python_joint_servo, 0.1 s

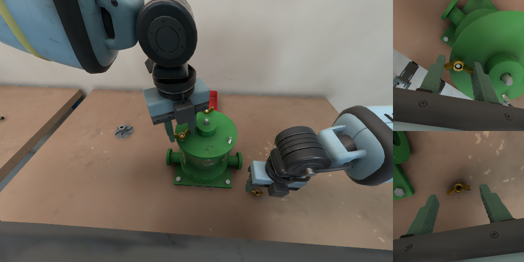R joints 128 45 -114 136 -97 73 -87, 345 -176 46, 0 0 -100, -5 -100 0, 62. L joints 148 22 -105 111 117 -79 110, 406 54 215, -1 0 -100, 46 -89 -1, 39. Torso joints 402. Base. Camera 192 5 481, 64 4 -77, 6 -100 0
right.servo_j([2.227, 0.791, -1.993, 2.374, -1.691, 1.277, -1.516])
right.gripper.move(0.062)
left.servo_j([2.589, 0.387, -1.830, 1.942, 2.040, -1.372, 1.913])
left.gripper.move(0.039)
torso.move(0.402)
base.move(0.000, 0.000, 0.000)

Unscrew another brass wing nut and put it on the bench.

left.servo_j([2.605, 0.387, -1.823, 1.933, 2.060, -1.384, 1.956])
left.gripper.move(0.024)
